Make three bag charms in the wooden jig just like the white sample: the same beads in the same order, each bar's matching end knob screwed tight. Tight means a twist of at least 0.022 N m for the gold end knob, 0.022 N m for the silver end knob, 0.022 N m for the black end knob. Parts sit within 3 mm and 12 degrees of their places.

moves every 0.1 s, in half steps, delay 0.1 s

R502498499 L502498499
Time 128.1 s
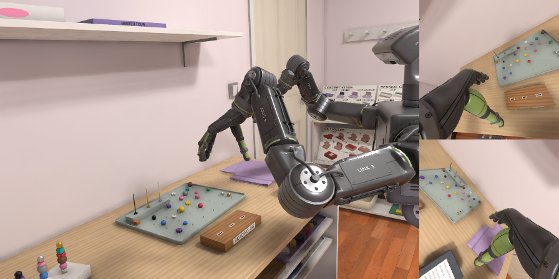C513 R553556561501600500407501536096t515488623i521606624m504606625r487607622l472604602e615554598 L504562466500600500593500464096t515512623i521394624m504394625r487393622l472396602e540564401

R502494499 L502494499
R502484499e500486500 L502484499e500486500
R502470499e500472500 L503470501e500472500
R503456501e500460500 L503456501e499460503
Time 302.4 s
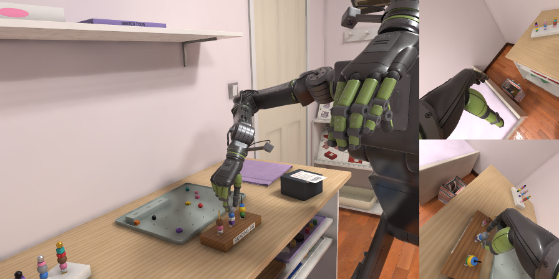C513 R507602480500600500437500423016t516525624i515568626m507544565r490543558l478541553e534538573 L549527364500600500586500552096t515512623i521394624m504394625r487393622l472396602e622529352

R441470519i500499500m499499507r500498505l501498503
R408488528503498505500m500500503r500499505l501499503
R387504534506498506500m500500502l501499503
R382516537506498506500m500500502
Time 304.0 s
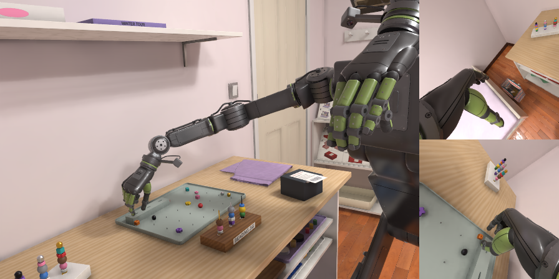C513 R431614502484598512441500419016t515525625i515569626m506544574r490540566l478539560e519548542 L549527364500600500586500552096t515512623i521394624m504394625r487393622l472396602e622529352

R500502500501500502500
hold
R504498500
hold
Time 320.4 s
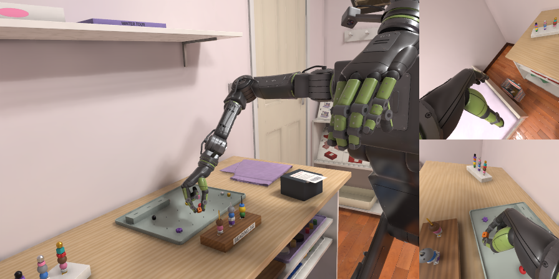C513 R480614498516589457405502469003t514534624i516558625m507544565r490542558l478541552e532524573 L549527365500600500586500552096t515512623i521394624m504394625r487393622l472396602e622529352

R484502508487494501500
R489502509490494499500t501506498i501494498e486492485
R496504509491492496500t501504499i501495499e490504492
R502508511491490494500m500500501r500500501l501499501e489510490
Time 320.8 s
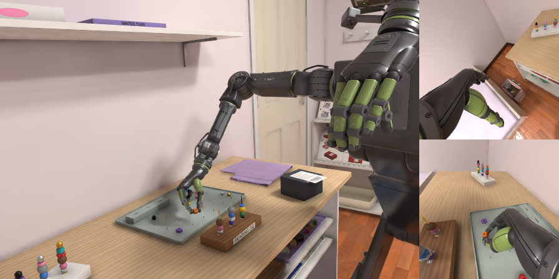C513 R478615499520585451407500464003t515534624i516559626m507544565r490542558l478541552e529522570 L549527364500600500586500552096t515512623i521394624m504394625r487393622l472396602e622529352

R498508508491492494500t500505499m500500502r500500502l501499502e490508488
R497508507491492496500e491514489 Le498504501
R497508507488490496500e494520490
R494512509480482491500e486536478
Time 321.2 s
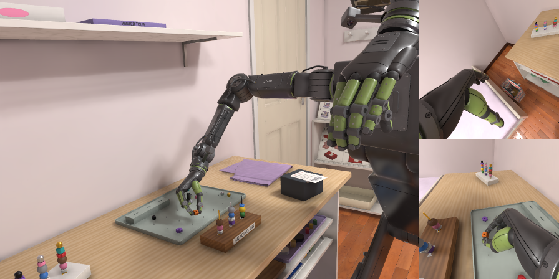C513 R477617501527580446410501457003t514534625i516559626m507544567r490542560l479540554e528525568 L549527365500600500586500552096t515512623i521394624m504394625r487393622l472396602e622529352

R492518510475478487500e477552465
R495514508478480488500e479548464
R501508502485486491500e488538474
R502502499492494495500e498524489
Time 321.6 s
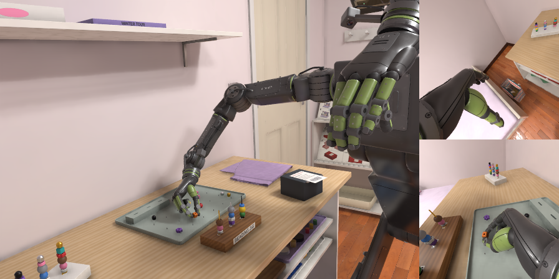C513 R477620502541568439417501445003t514534625i516559626m507544567r490542560l479540554e524534562 L549527365500600500586500552096t515512623i521394624m504394625r487393622l472396602e622530352

R503498501497498499500
hold
hold
hold
hold
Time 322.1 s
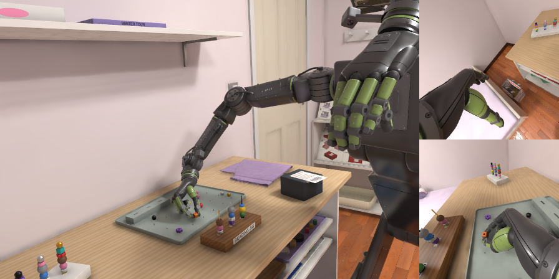C513 R477621502542567439417501444003t514534625i516559626m507544567r490542560l479540554e525536562 L549527365500600500586500552096t515512623i521394624m504394625r487393622l472396602e622529352

hold
R502496496
hold
hold
R503502498
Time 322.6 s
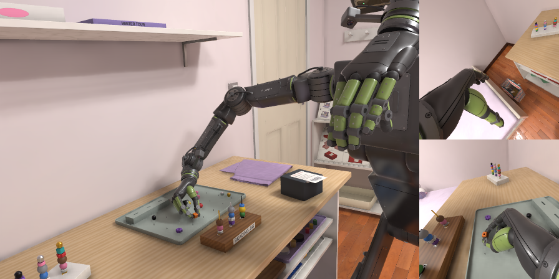C513 R477620502542567439417501444003t514534625i516559626m507544567r490542560l479540554e524536562 L549527365500600500586500552096t515512623i521394624m504394625r487393622l472396602e622529352

R503506498
R503508498e501514497
R502510499t502505498m500499501r500499501e504518500
R503508501e501514497
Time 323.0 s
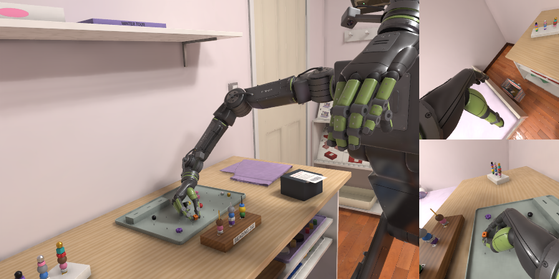C513 R477623501542567439417501444003t515534624i516559626m507544567r490542560l479540554e525538562 L549527365500600500586500552096t515512623i521394624m504394625r487393622l472396602e622529352

R504504500
hold
hold
hold
Rt500502500i500497499
